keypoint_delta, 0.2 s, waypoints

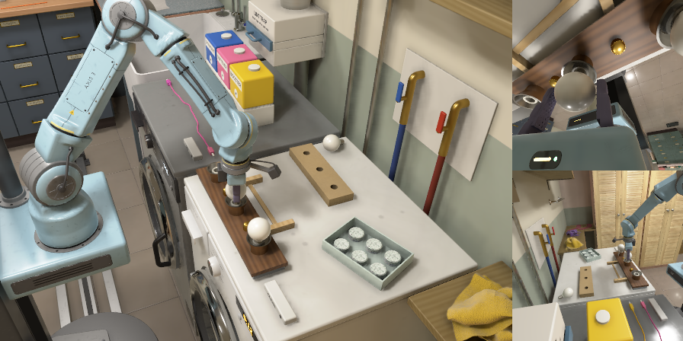R -50 778 902, -1 100 -1, 9 -1 -100, 61. Base. Camera 883, 0 61 79, 100 0 0

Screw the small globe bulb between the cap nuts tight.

R514500505463500485539500513 B500500500
